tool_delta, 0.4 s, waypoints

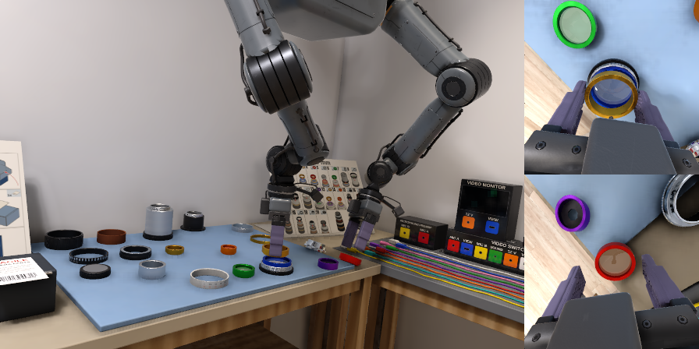R 278 273 1107, -29 92 -26, -18 22 96, 77. L 58 264 970, 0 100 0, 4 0 100, 65. Base. Camera 334, 1 10 100, 100 -9 0

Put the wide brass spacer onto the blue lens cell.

R500499501500500500500 L492504506500499501487 B500500500
